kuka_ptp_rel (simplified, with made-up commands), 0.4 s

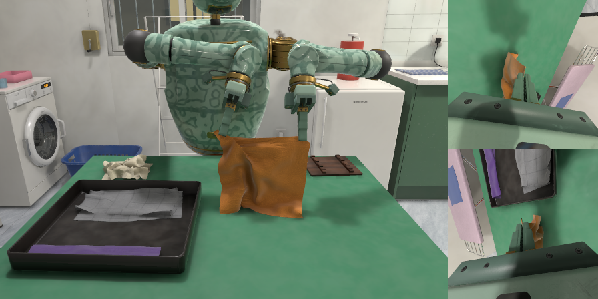R joints 109 -6 -96 87 114 -123 40, 506 57 204, 48 -25 -84, -87 -13 -47, 2. L joints 92 62 -78 125 95 -99 4, 510 260 194, 49 -1 -87, 87 0 49, 2. Torso joints 282. Base. Camera 1358 122 479, -93 -7 -36, -7 100 -1

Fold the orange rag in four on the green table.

R: PTP_REL {A1 -1.72, A2 -0.24, A3 -2.17, A4 5.30, A5 -0.48, A6 2.58, A7 5.63}
R: GRIP(0.6)
L: PTP_REL {A1 -3.90, A2 3.68, A3 -1.55, A4 5.74, A5 -3.50, A6 1.80, A7 2.08}
L: GRIP(0.0)
